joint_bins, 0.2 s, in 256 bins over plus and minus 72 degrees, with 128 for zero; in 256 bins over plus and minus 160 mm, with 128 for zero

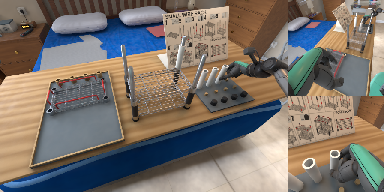R joints 56 32 -24 51 63 -49 16, 720 -325 245, 17 53 -83, 96 -29 1, 10, tips 15 30 124, 16 65 125, 6 44 69, -10 40 61, -21 40 55. L joints 14 69 35 94 108 -104 -5, 383 434 500, -20 -43 -88, -91 42 0, 27, tips 15 -17 124, 15 -76 125, 7 -44 74, -10 -40 66, -21 -40 59. Torso joints 232. Base. Head 6 39. Camera 145 9 682, 68 8 -73, 10 -100 -1

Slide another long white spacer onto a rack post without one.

128 128 128 128 128 128 128 0 128 128 128 128 128 128 128 128 127 128 128 127 128 128 127 128 128 128 128 128 128 128 73 128 128 128 128 128 128 128 128 128 128 128 128 128 128 128 128 128 128 128 128 128
